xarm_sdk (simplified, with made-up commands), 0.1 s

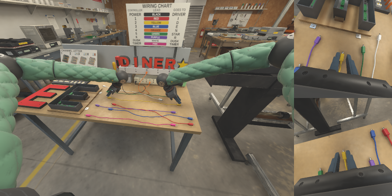R 726 -142 906, -1 -64 -77, -100 2 0, 21. L 736 405 905, 1 64 -77, 100 -2 -1, 21. Base. Head 8 38. Camera 149 15 1373, 77 11 -62, 14 -99 0
right.set_servo_cartesian([726.1, -142.1, 905.7, -179.9, -40.0, -91.2])
right.set_gripper_position(161)
left.set_servo_cartesian([735.9, 404.5, 904.7, -179.6, -40.0, 88.6])
left.set_gripper_position(161)
base.move(0.0, 0.0, 0.0)
head.move(8.1, 38.1)

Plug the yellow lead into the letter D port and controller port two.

right.set_servo_cartesian([726.9, -142.3, 889.2, -179.9, -40.0, -91.6])
left.set_servo_cartesian([736.4, 404.4, 889.1, -179.6, -40.0, 88.6])
